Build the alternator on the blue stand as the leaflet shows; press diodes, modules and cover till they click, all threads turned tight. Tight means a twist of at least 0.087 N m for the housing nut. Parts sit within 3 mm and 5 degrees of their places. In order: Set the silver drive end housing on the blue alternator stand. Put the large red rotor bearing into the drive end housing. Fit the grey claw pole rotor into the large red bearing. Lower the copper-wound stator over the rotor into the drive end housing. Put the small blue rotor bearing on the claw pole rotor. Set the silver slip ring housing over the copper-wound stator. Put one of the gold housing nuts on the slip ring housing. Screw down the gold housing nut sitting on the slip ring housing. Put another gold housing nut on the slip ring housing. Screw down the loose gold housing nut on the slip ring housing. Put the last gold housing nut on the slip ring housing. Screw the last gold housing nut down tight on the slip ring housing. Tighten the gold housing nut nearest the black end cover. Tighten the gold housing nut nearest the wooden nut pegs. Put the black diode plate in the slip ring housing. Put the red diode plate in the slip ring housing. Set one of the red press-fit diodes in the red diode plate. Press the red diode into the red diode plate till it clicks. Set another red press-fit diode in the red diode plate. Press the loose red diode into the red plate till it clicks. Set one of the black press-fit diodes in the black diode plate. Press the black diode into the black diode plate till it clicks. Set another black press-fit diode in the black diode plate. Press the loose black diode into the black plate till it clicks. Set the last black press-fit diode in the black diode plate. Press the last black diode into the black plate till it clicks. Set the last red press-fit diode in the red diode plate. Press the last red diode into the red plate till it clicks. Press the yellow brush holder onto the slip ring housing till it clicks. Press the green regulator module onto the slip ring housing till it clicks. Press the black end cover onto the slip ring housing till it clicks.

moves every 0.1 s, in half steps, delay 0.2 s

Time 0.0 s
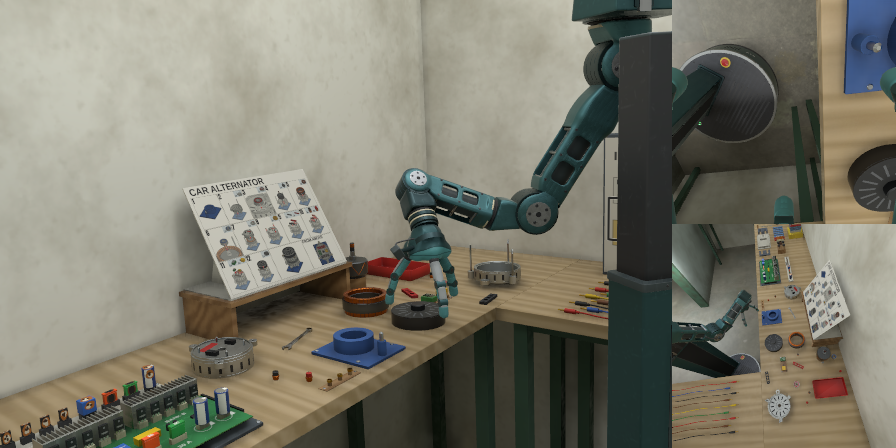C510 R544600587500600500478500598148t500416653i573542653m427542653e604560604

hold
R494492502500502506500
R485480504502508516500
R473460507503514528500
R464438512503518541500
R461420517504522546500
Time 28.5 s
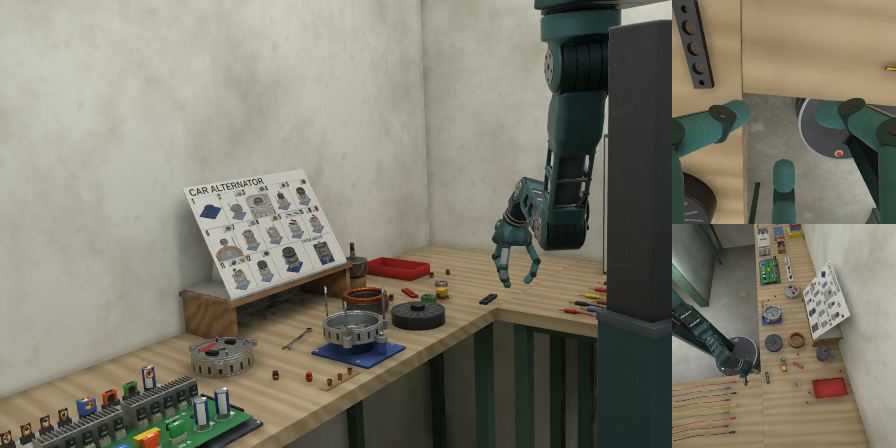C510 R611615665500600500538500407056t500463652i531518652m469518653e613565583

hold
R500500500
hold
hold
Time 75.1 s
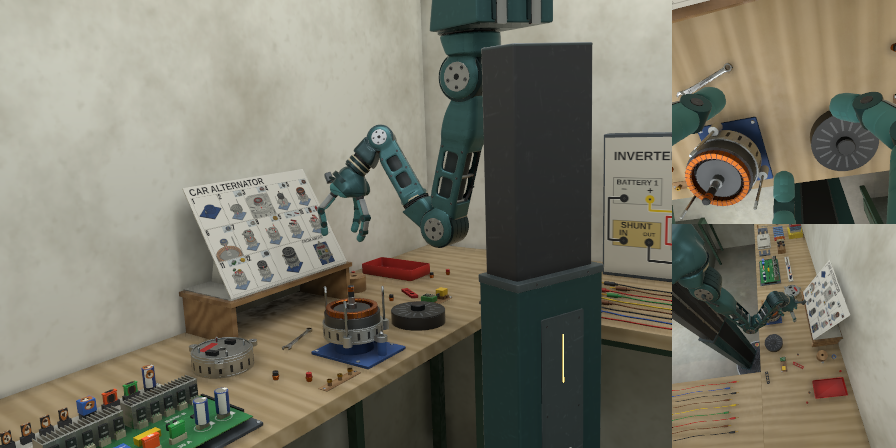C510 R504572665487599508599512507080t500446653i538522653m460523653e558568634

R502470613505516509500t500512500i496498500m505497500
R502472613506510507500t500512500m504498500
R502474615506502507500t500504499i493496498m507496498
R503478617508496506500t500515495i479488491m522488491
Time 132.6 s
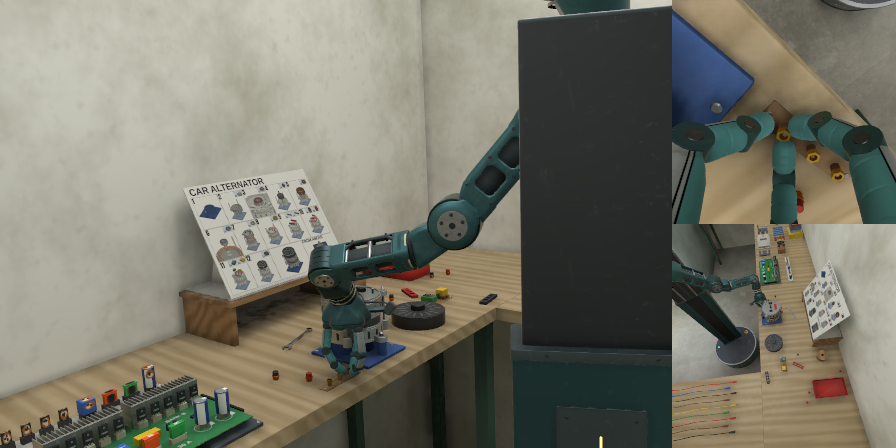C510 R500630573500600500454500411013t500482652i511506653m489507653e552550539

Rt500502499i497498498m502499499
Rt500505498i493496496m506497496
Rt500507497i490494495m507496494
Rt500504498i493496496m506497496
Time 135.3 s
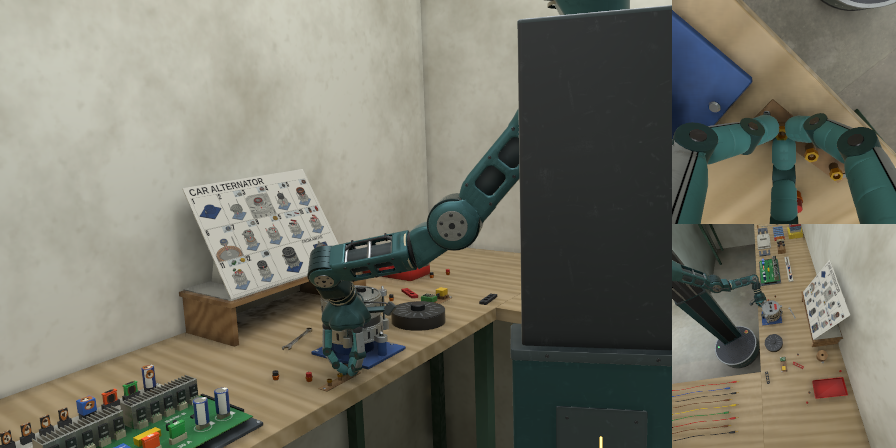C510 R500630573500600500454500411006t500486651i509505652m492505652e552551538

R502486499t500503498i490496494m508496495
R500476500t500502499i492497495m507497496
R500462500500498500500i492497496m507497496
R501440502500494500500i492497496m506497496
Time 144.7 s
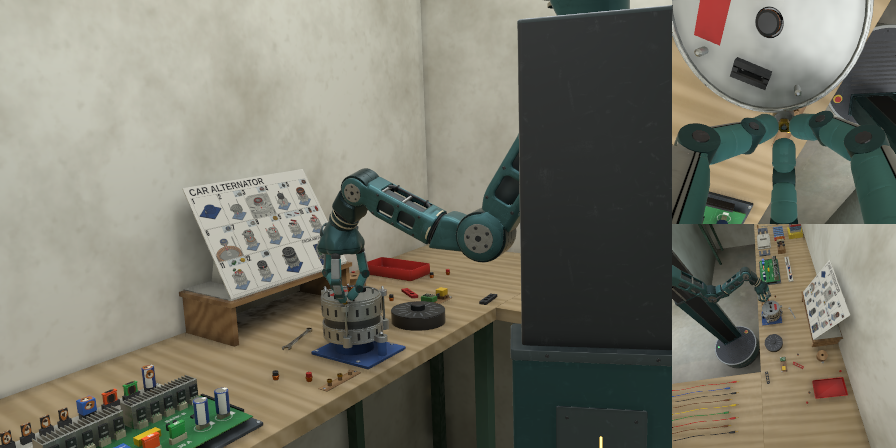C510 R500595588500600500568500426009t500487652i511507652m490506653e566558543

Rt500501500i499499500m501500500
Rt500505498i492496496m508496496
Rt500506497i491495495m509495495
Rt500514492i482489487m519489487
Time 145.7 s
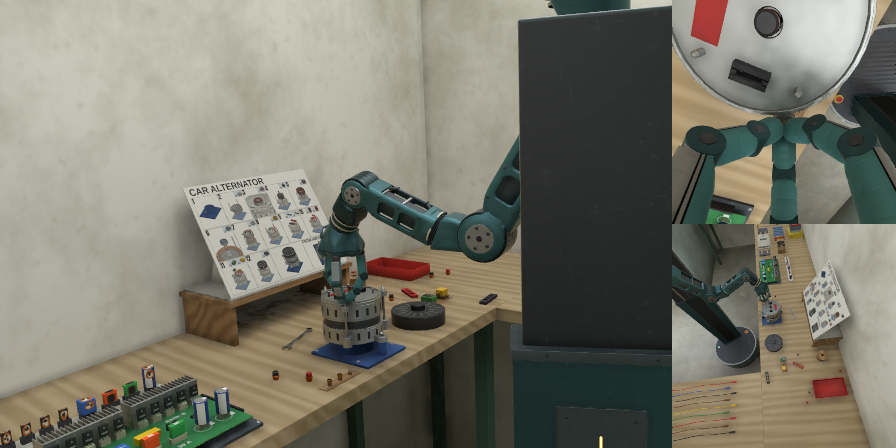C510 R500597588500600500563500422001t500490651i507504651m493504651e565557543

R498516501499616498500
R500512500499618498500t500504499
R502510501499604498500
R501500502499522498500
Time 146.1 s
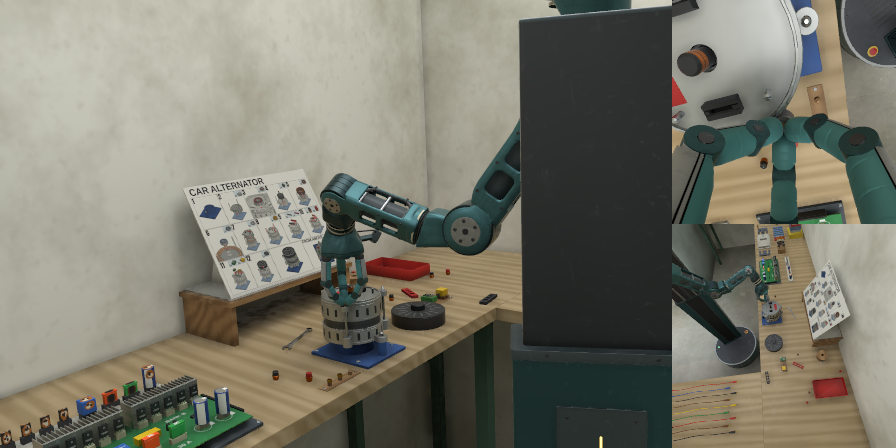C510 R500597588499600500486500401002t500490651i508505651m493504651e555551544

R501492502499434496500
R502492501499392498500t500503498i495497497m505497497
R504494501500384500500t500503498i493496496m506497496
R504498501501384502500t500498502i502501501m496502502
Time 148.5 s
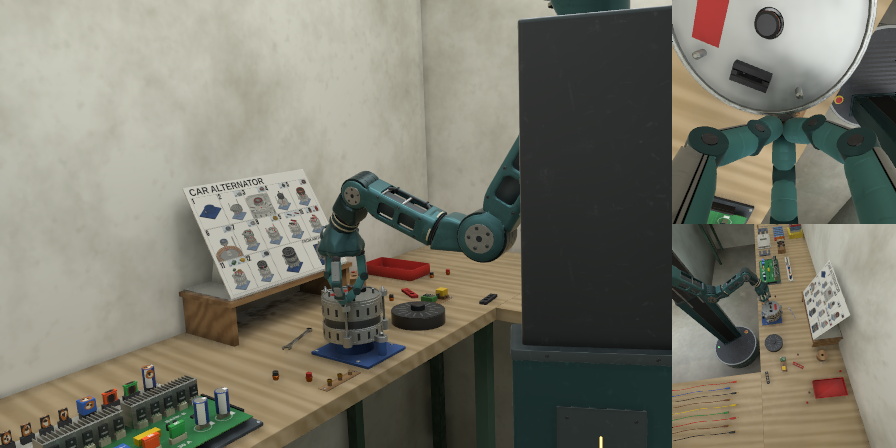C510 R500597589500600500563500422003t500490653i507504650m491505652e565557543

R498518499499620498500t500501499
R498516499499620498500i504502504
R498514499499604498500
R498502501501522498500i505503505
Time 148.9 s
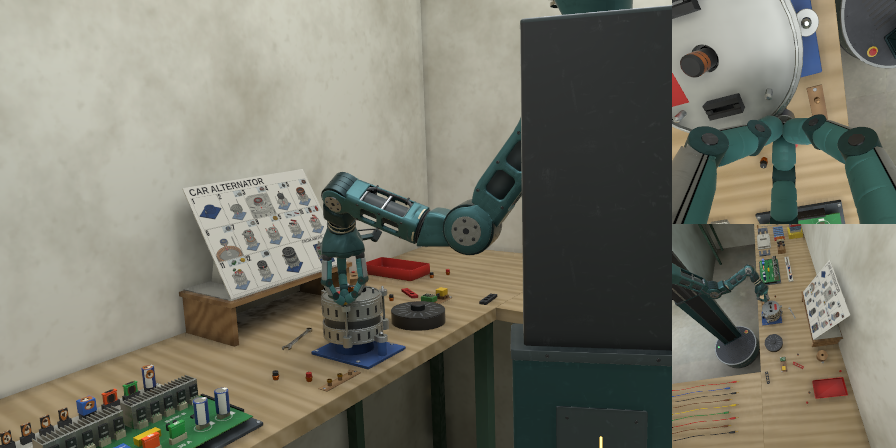C510 R500597589499600500486499401003t500490653i507504650m491505652e555551545

R498494501501436498500
R500494500499394498500
R504496499500386500500
R506498498500384500500i499500499
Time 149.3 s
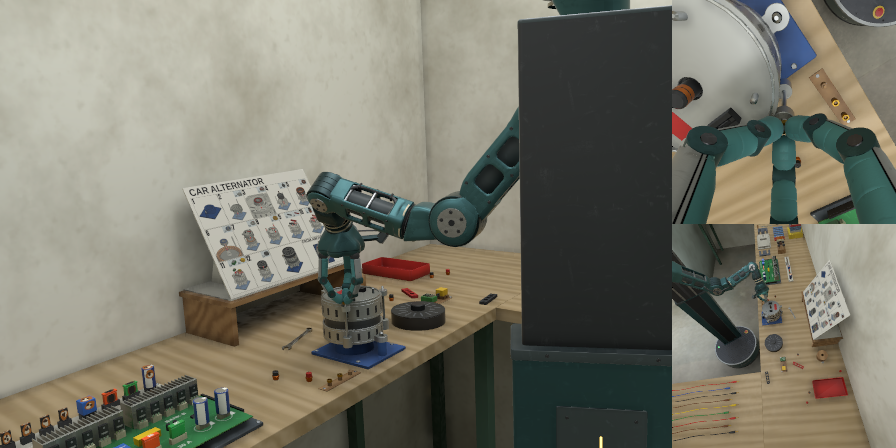C510 R499596588500600499490499400005t500490652i511506654m491505652e558553544

R504500501502392501500i498499498
R499500502502432501500
Ri498499498
hold
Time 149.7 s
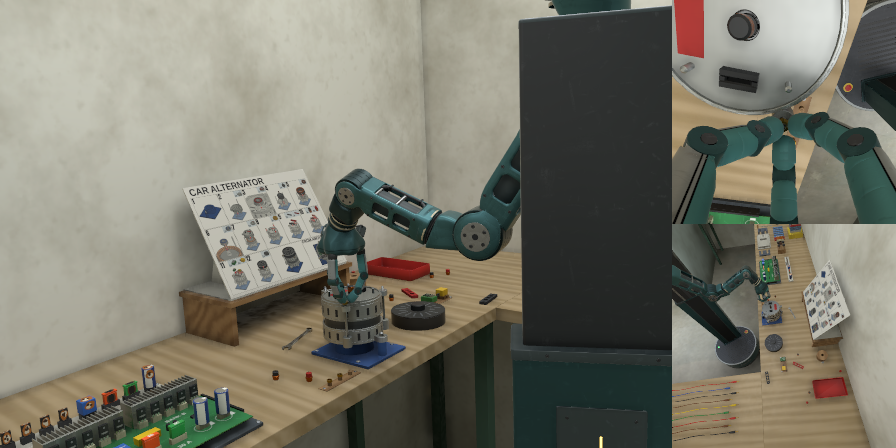C510 R500596588500600500564500424005t500490652i510506654m491505652e566558543

hold
hold
hold
R504500501
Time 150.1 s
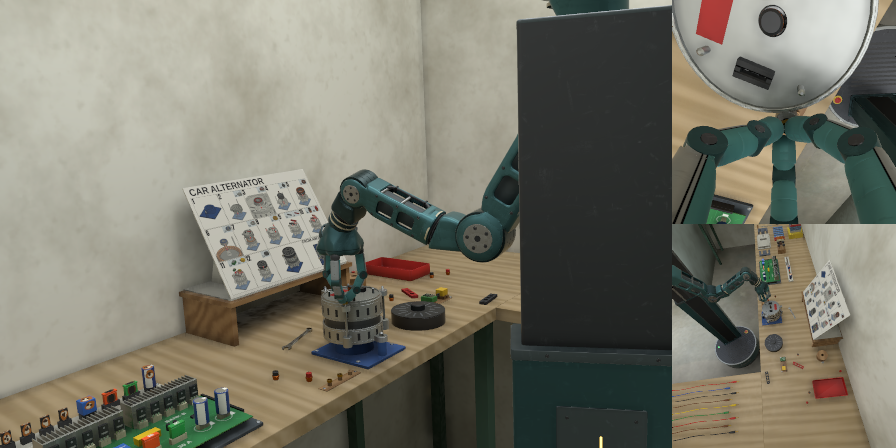C510 R500596589500600500568500426003t500490652i508505652m491505652e566558543

hold
hold
hold
R502512499
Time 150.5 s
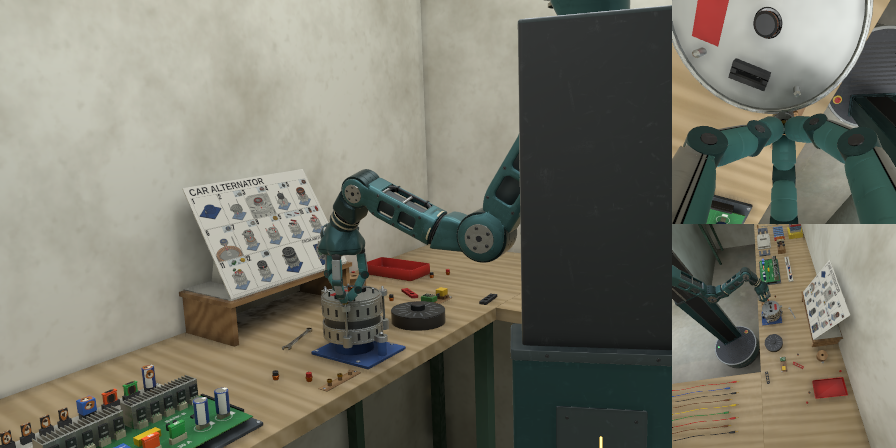C510 R500596589500600500567500426003t500490652i508505652m491505652e566558543

R502522499500506500500
R502518499498548501500
R502516499498592499500
R502514499499612498500
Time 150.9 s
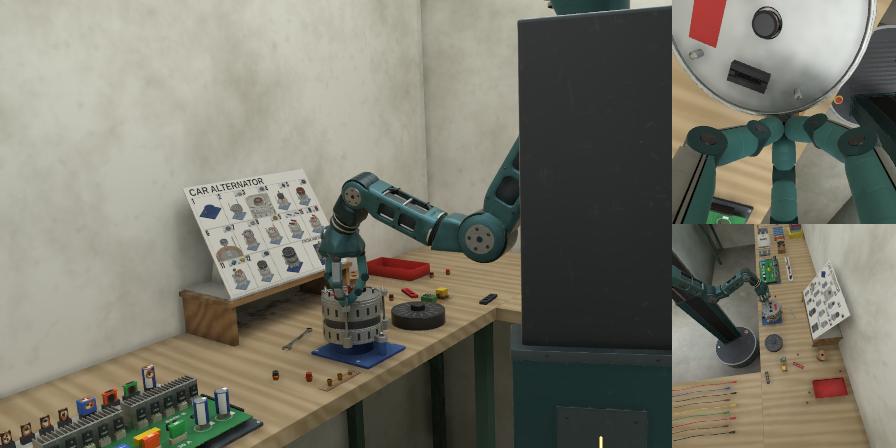C510 R500597589500600500563501422005t500490652i509505652m490506653e565558543

R502514499499618496500t500500501
R502512499499618496500i499499500
R502508499499602498500i498499500m503498499
R501498498499522498500i497498500
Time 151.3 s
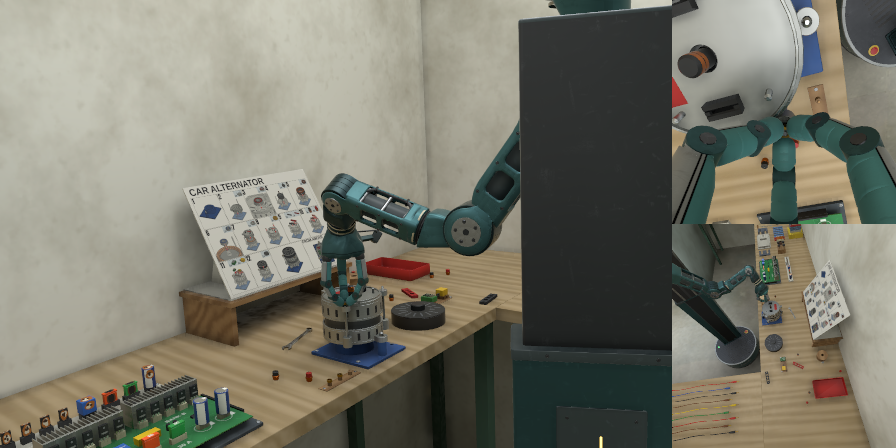C510 R500597589499600500485499401006t500491652i510506653m490506653e555551545

R501488498499434498500
R501490498499392498500m503498499
R504494499500384500500
R502498501500384500500i500500499m499500500
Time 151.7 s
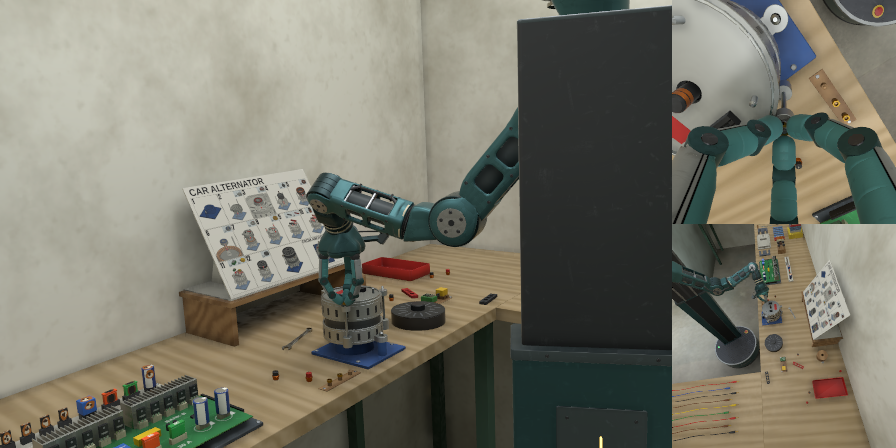C510 R500596589500600499489499401004t500490653i509505653m492505652e558554543

R501502502501390502500
R501512502501432502500i501500500
R501522502501484502500
R502520499500544500500
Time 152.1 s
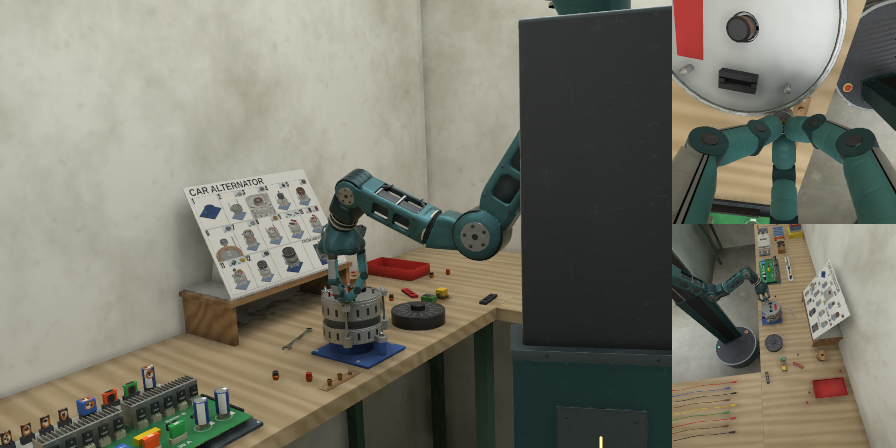C510 R500596589500600500565500424003t500490653i508505652m492505652e566558543

R503516497499592498500
R502514499499614496500t500501499
R504514501499620496500i498499499
R506510500499620498500i497498498
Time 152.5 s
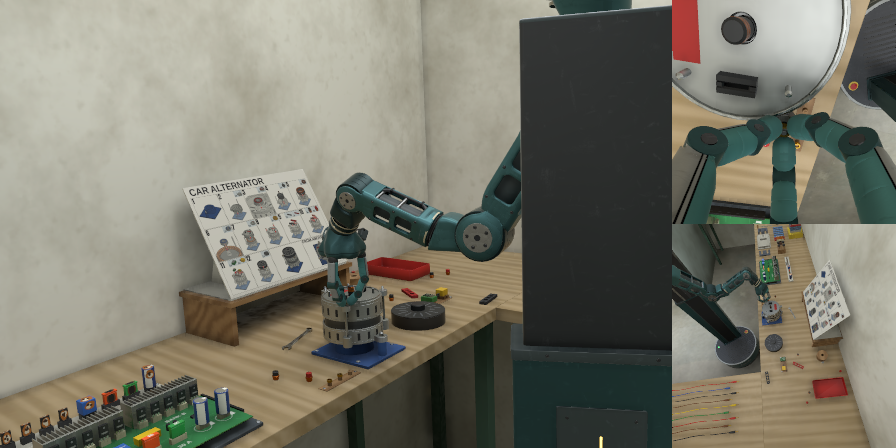C510 R500597588499600500530500405006t500490653i511506654m491505652e561555543

R506506498499604498500i495497498m501499500
R505496496499524496500t500499501i495497497
R503486497499436496500
R504488499499394498500t500500501i495497497m502499499
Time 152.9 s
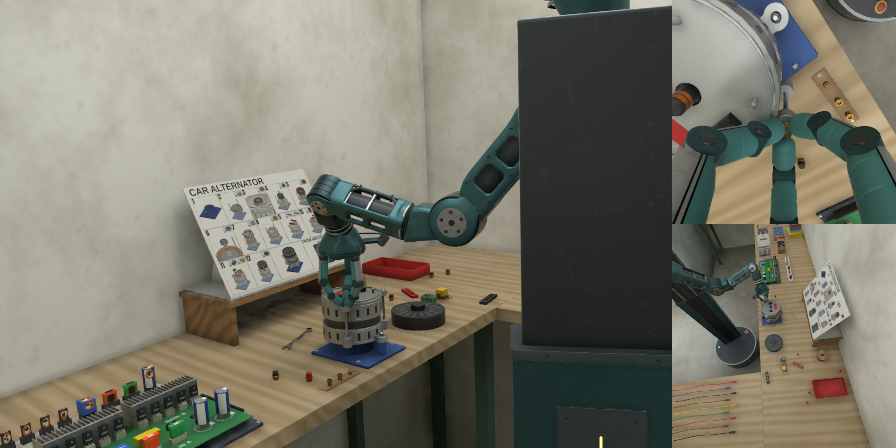C510 R500597589499600500458499409006t500491652i511507654m490506653e553550545

R504494501502386499500i498499499
R504498501501384502500i501500501
R502502501501392502500
R501512502501434502500m499500500
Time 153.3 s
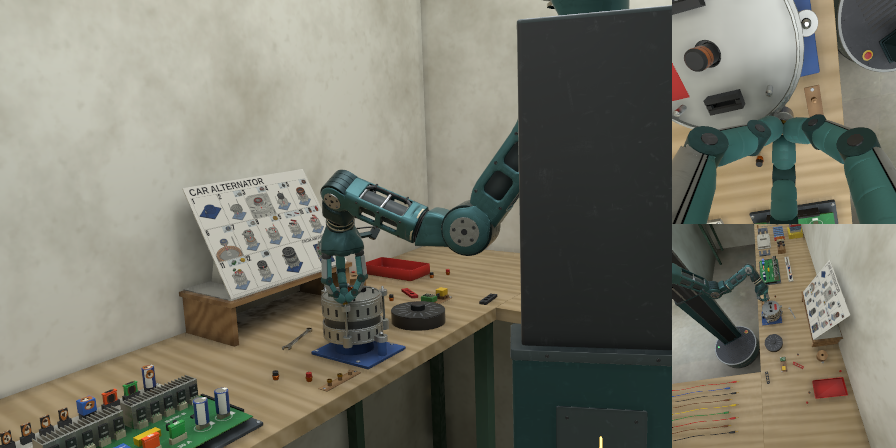C510 R500596588501600499533499406003t500490653i507504651m492505652e563557543

R498522501500484500500
R500520500499544498500
R503514497499592498500t500500499
R504512499499614498500m502499500
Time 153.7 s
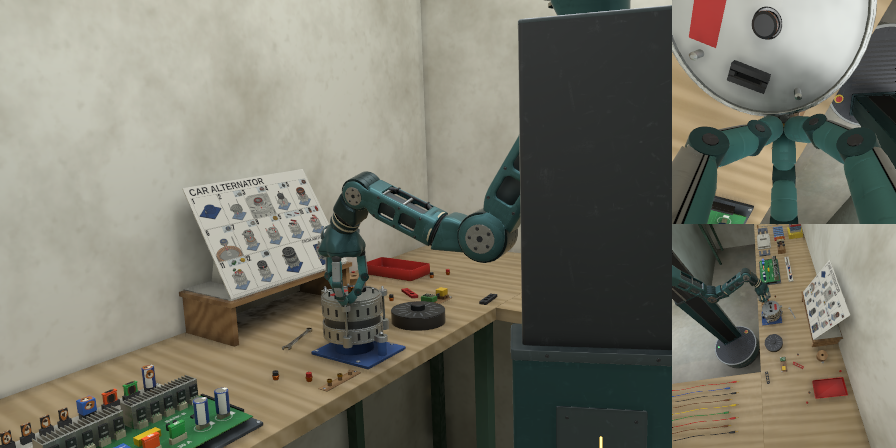C510 R500598589500600500563500422006t500489653i510506653m490506653e565558543

R504512501499620498500
R504510501499620496500
R506506498499604496500i496497498
R504496499501524498500t500499502i495497498m502499499
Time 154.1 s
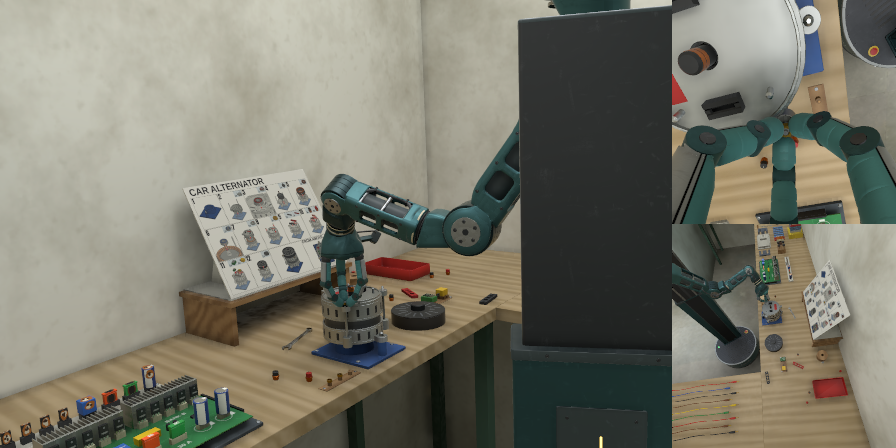C510 R500598589499600500486500401006t500491651i512507654m490506653e555551544

R503486497499436498500
R504486499499394498500i495497497m503498498
R504494501500386500500i497498498m501499499
R502500501500384500500i501500500
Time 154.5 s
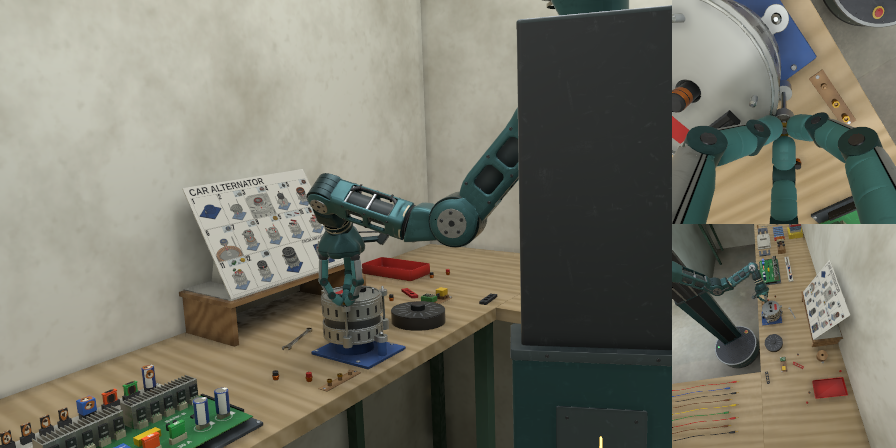C510 R500596588500600499490499400004t500489653i508505652m491505653e558554544

R501500502502392501500t500500499
R501500502502432501500
hold
hold
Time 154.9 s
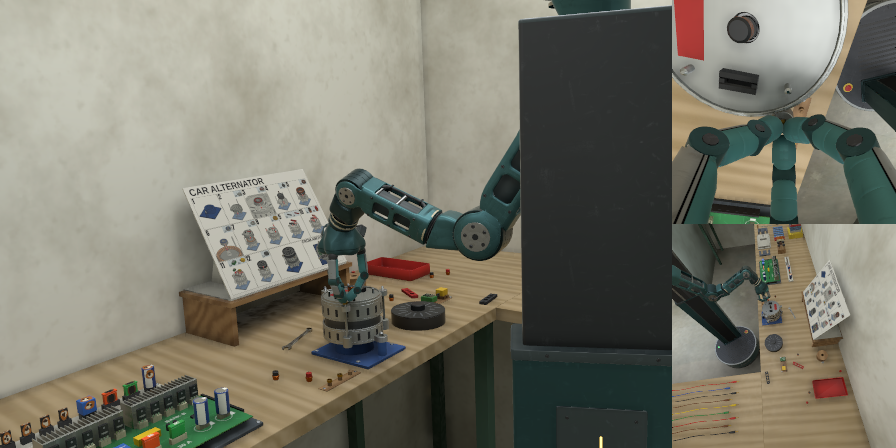C510 R500596589500600500564500424003t500490653i508504652m492505652e566558543

R499500498498500501500
hold
R500500500500500500500
R500502500
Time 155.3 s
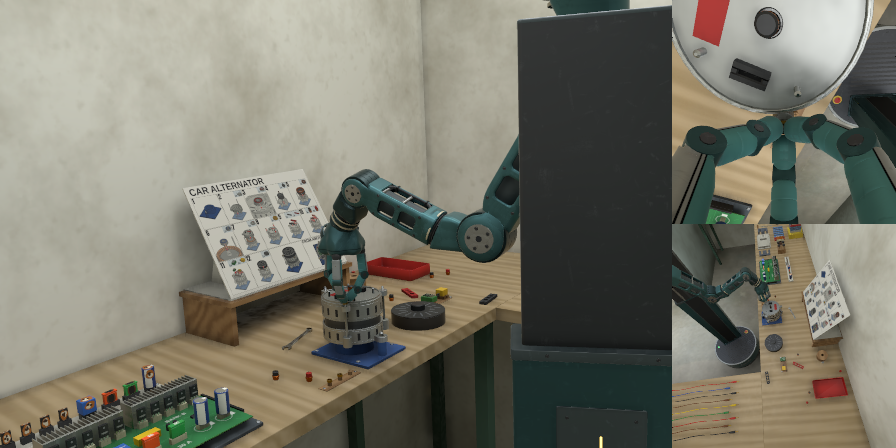C510 R500596589500600500568500427003t500490652i508505652m492505652e566558544

R502512499
R502522499500508500500
R502518499500548500500m499500500
R502514499499592498500i500500501m500500501
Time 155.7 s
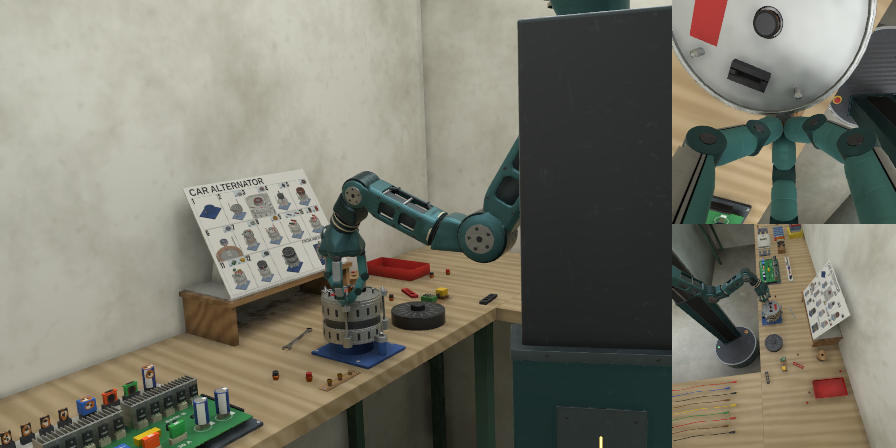C510 R500597589500600500566500425004t500490652i508505652m491505652e567558543

R502512499499614498500t500503499i496498498m504498498
R502512501499618498500t500505498i492495495m508496496
R502510501499618496500i490495494
R502506499499602496500t500503499
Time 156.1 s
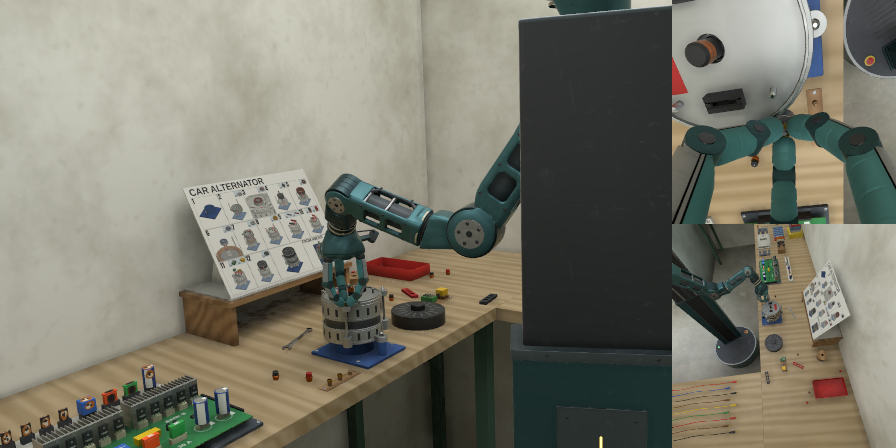C510 R500598589499600500497500400005t500491651i510506653m491505653e558554543

R502496499499522498500
R502486499499434498500i492496496m508496496
R504490499500392500500i496498498m505498497
R504494501500384500500t500503498i495497497m504497497
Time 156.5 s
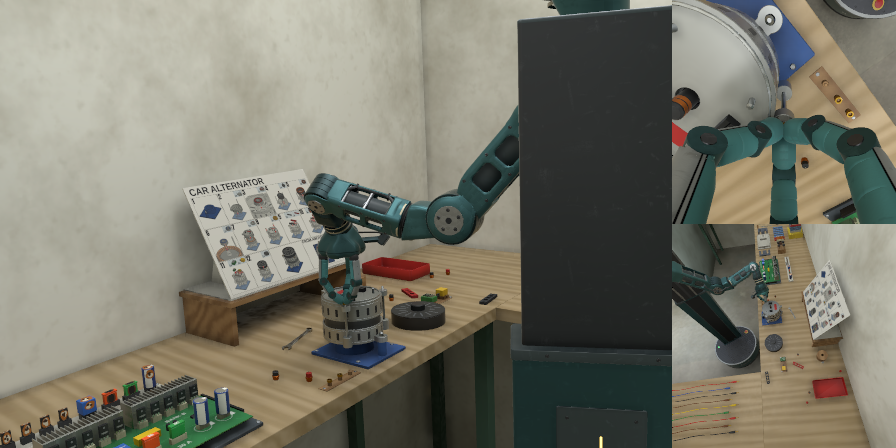C510 R500596588500600499479499402000t500492651i506503650m494503651e555552544

R502498501500384500500t500498501i503502502m497502502
R501502502501392502500
R501512502501434502500
R501522502501484502500
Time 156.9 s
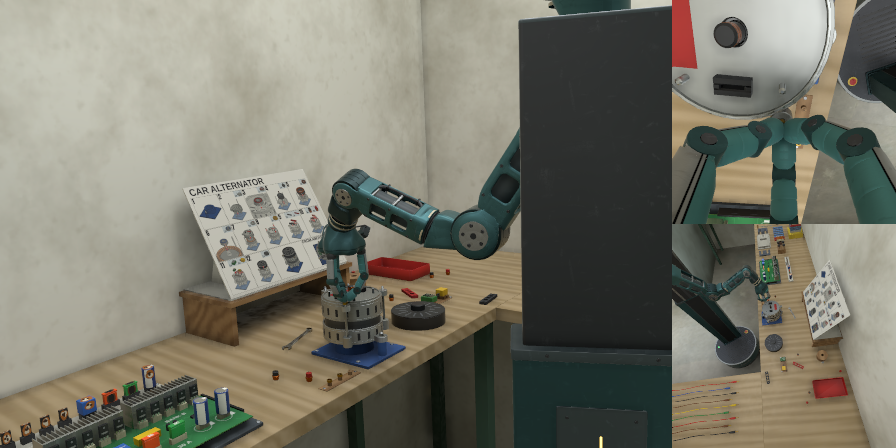C510 R500596588501600500560499420002t500490652i508505652m492505652e565558543

R500518500500544500500
R504514499499592498500t500500501
R504512499499614498500
R504512499499620498500i498499500m502499499
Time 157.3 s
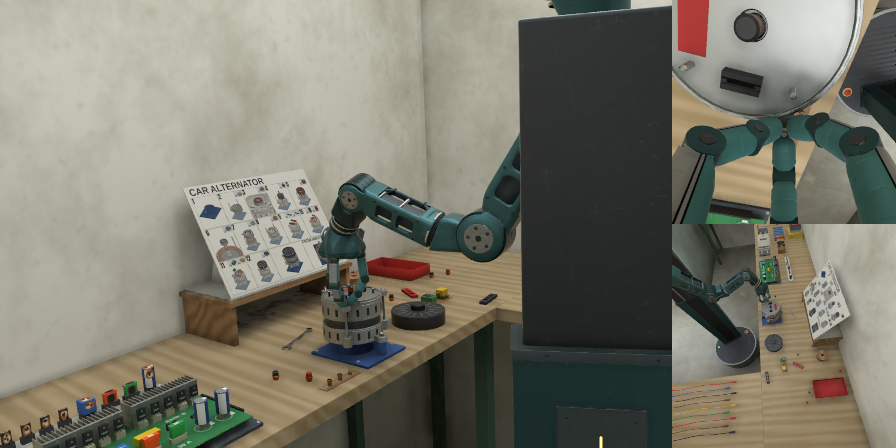C510 R500598589499600500540500408006t500490652i510506653m490506653e564557543

R504510499499620496500
R504506499499604496500t500498501i496498499m503499499
R503496497499524498500
R501488498499436498500i496498498
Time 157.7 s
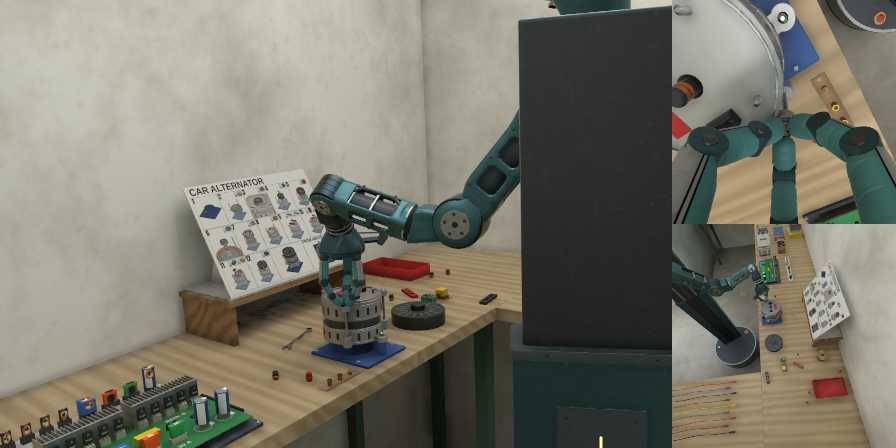C510 R500597589499600500459499409006t500491652i511506654m490506653e552549545

R502488499499394498500t500499501i496498498
R504494501500386500500i498499499
R504498501500384500500t500501500i501500500m499500500
R502502501502392501500
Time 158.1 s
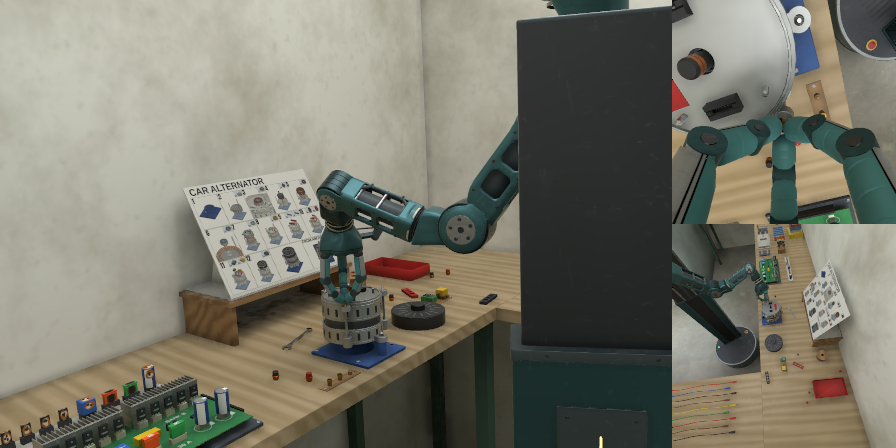C510 R500596588500600499522499403003t500489653i507504652m492505652e561555543

R501512502502432501500t500501499
R500522500500484500500
R500518500498544501500
R502514499498592499500
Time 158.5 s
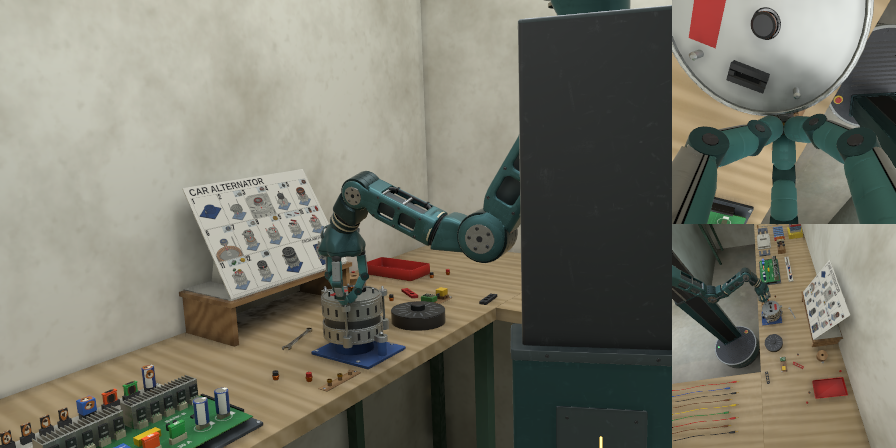C510 R500597589500600500566500425004t500490653i509505652m491505652e566558543

R504512499499614498500
R504512499499620498500m502499500
R504510499499620496500m502499499
R504506499499604496500i497498499
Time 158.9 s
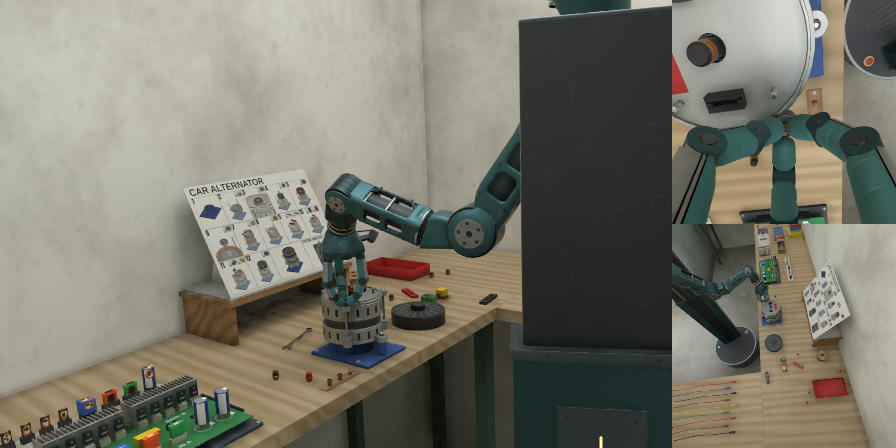C510 R500598589499600500498500400006t500491651i511506653m490506653e558554543

R504496499501524498500t500499502i496498499m503498499
R501486498501438498500t500498502m503498499
R502488499499394498500i496498499
R504494501500384500500i498499499m501499499
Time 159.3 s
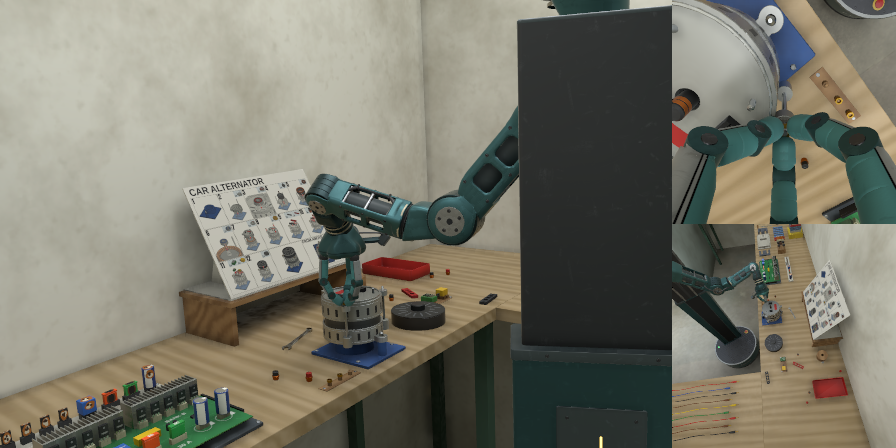C510 R500596588500600500479500402004t500489653i509505653m491505653e555552544

R504498501500384500500t500500499i501500500m499500500
R502500501500392500500t500501499
R499502502501432502500
hold
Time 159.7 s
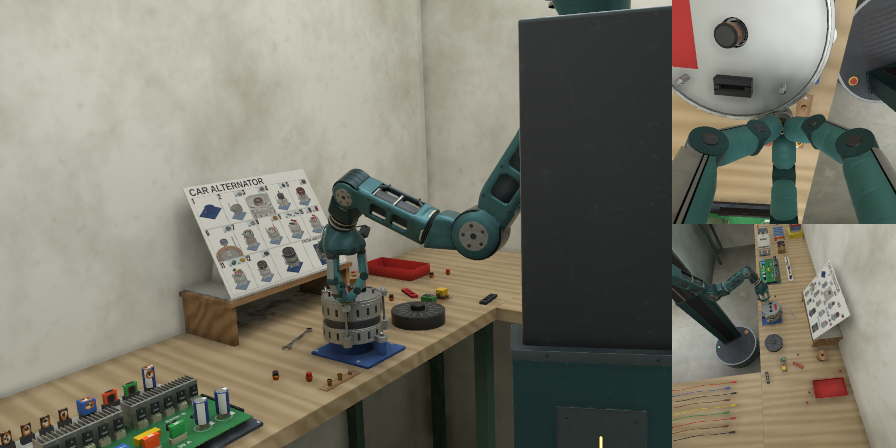C510 R500596588501600499560499420003t500490653i508505652m492505652e565557543

hold
R501500498500500500500
hold
R502502499
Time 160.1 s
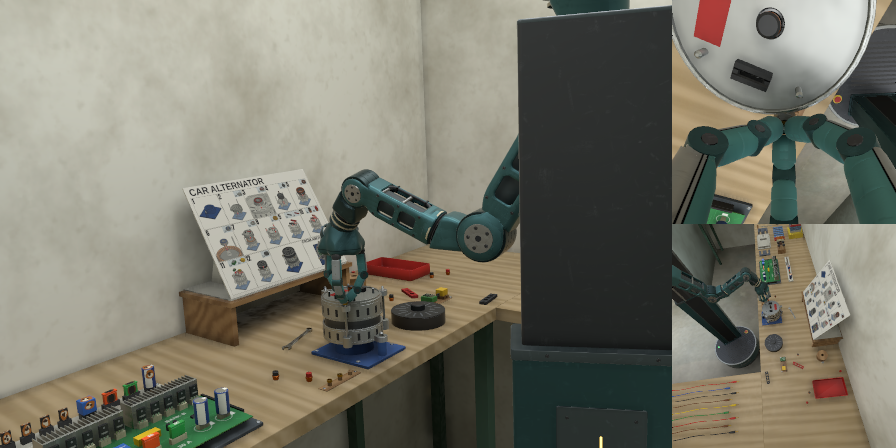C510 R500596589500600500568500427003t500490652i508505652m492505652e566558544

R502512499
R500520500500508500500
R500516500499548498500
R502514499499592498500
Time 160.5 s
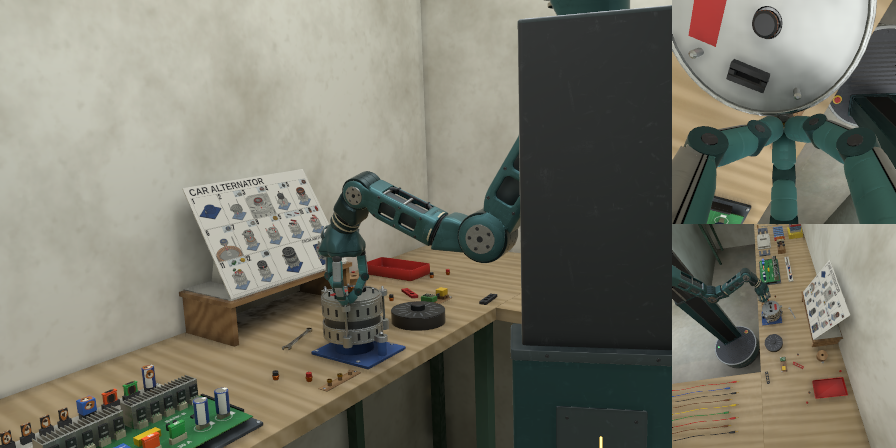C510 R500597589499600500566500425004t500490652i509505653m491505652e567558543

R502512499499614498500
R502512499499618498500
R504510499499618498500i498499499
R504506499499602496500t500499501m502499499
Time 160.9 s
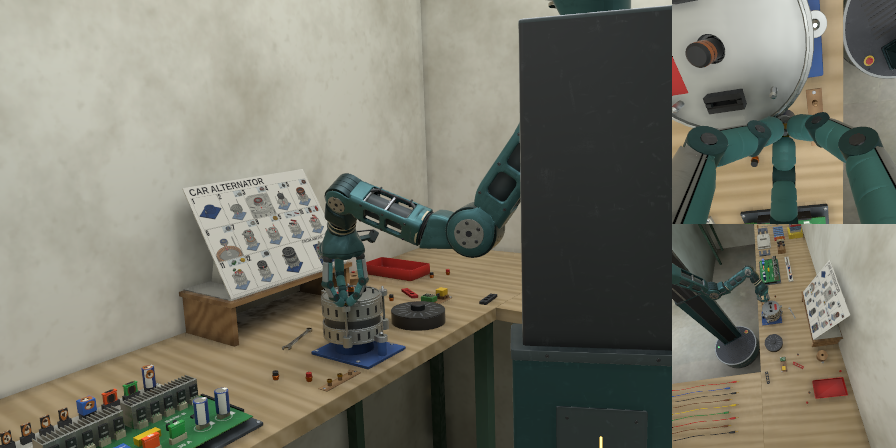C510 R500598589499600500497500400006t500491652i511506653m490506653e558554543

R502496499499522496500i497498498
R502488499499436498500i497498499
R502488499500394500500t500499501i497498499m503498499
R504492499500384500500i499499500m501500500
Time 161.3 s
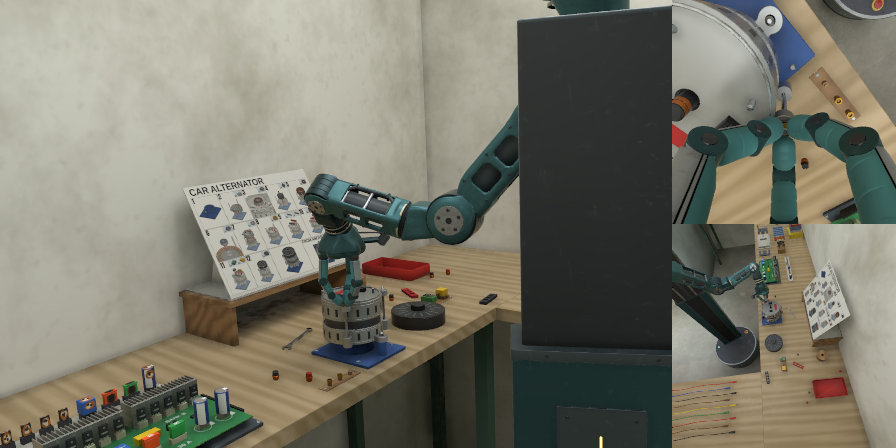C510 R500597589500600499479499402004t500490653i509505652m491505652e555552544

R504498499500384500500i501500500
R501504502501392502500t500501499
R499514502501432502500m499500500
R501520502501484502500
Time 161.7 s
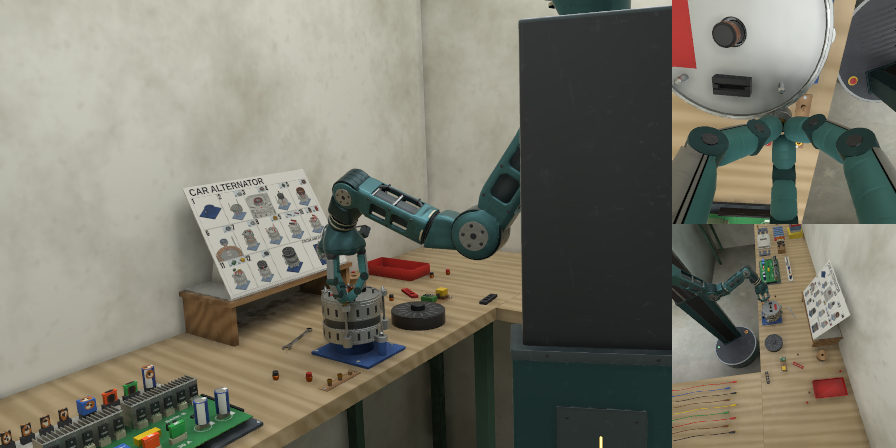C510 R500596588501600499560499420003t500489653i508505652m492505652e565558543

R502518499500544500500
R504514499499592498500
R502512499499614498500
R502512499499620496500m502499499
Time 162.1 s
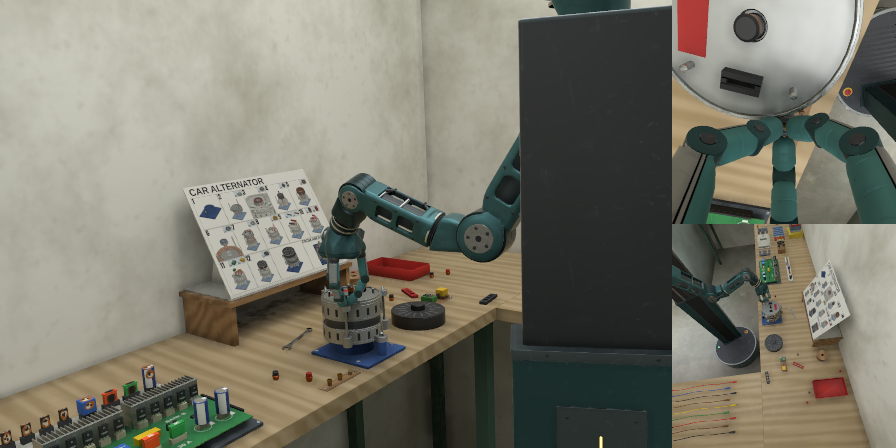C510 R500598589499600500540500408006t500490652i510506652m490506653e564557543

R504510499499620496500t500503499i493496496m507496496
R504506499499604498500i492495496m508496496
R502496499501524498500
R502486499499436498500t500503499
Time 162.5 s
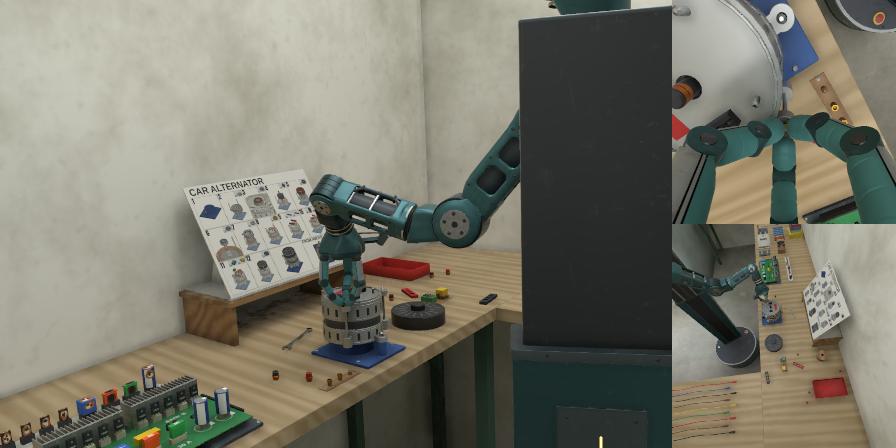C510 R500598589499600500460499409004t500491651i509505652m491505652e553549545

R504488499499394498500t500503498
R504494501502386499500t500503498i495497497m504498497
R504500501500384500500t500497502i503502502m497502502
R502502501501392502500
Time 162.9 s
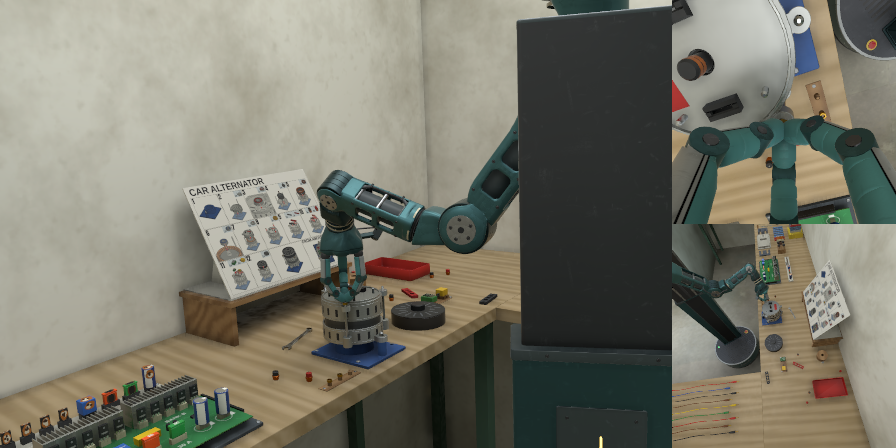C510 R500596588501600499522499402000t500492651i506503651m494503650e561555543

R499512502501432502500
R498520501500484500500
R501518498500544500500
R504514499499592498500
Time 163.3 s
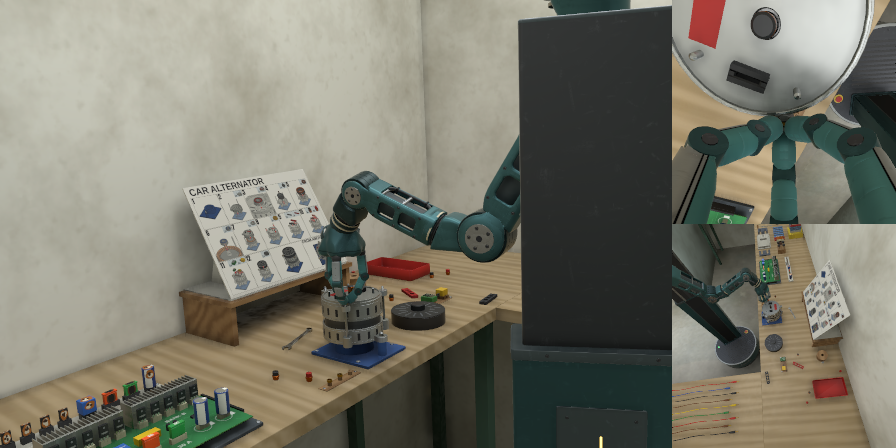C510 R500597589500600500566500425004t500490653i509505652m492505652e566558543

R502512499499614498500t500501499
R504512501499620498500i498499499
R504510501499620496500
R504506499499604496500t500499501i497498499
